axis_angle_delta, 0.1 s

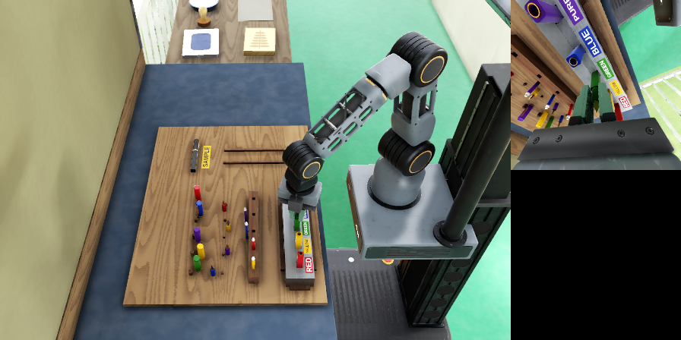R 364 179 123, 0 0 -100, -94 34 0, 12. Base. Camera 466 934 1088, 0 -68 -73, -100 0 -1

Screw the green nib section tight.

position: 0.0 0.0 0.0; rotation: 0.00 0.00 -1.00 17.5; gripper: 2.7
base: 0.0 0.0 0.0
